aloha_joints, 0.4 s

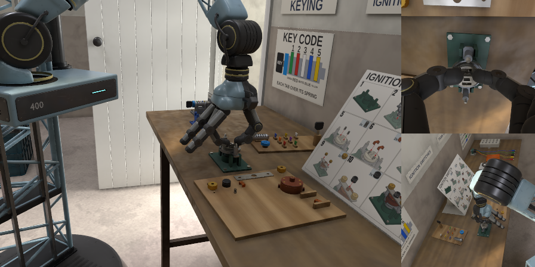R joints -63 43 -50 119 50 43 114, 574 218 57, 0 0 -100, -70 -72 1, 12, tips 0 -19 158, 30 124 157, 0 16 160, -30 123 159. Torso joints 468. Camera 887 -555 376, -44 83 -33, 88 48 3
[-1.097, 0.747, -0.879, 2.083, 0.880, 0.743, 1.982, 0.08, 0.000, -0.019, 0.158, 0.030, 0.124, 0.157, 0.000, 0.016, 0.160, -0.030, 0.123, 0.159, 0.468]

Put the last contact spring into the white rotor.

[-1.112, 0.730, -0.900, 2.083, 0.857, 0.760, 2.000, 0.08, 0.000, -0.019, 0.158, 0.030, 0.125, 0.156, 0.000, 0.016, 0.160, -0.030, 0.125, 0.157, 0.468]
